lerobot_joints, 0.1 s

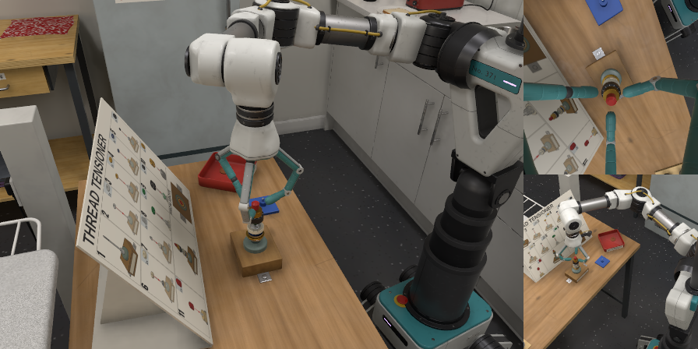R joints 105 24 -89 77 -84 96 120, 604 -34 109, 0 0 -100, -38 93 0, 39, tips 0 -26 167, 22 13 167, -22 13 167. Torso joints 272. Camera 867 518 640, -36 -73 -58, -90 44 1
{"j1.pos": 104.5, "j2.pos": 24.5, "j3.pos": -89.4, "j4.pos": 76.6, "j5.pos": -83.7, "j6.pos": 95.8, "j7.pos": 120.4, "grip.pos": 22, "thumb_x.pos": 0.0, "thumb_y.pos": -26.1, "thumb_z.pos": 167.2, "index_x.pos": 22.3, "index_y.pos": 12.9, "index_z.pos": 167.2, "middle_x.pos": -22.3, "middle_y.pos": 13.0, "middle_z.pos": 167.2, "t1.pos": 271.6}

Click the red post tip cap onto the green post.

{"j1.pos": 106.0, "j2.pos": 24.1, "j3.pos": -88.7, "j4.pos": 75.7, "j5.pos": -82.8, "j6.pos": 97.4, "j7.pos": 120.1, "grip.pos": 23, "thumb_x.pos": 0.0, "thumb_y.pos": -26.3, "thumb_z.pos": 167.3, "index_x.pos": 22.5, "index_y.pos": 12.8, "index_z.pos": 166.9, "middle_x.pos": -22.4, "middle_y.pos": 12.9, "middle_z.pos": 166.9, "t1.pos": 271.7}
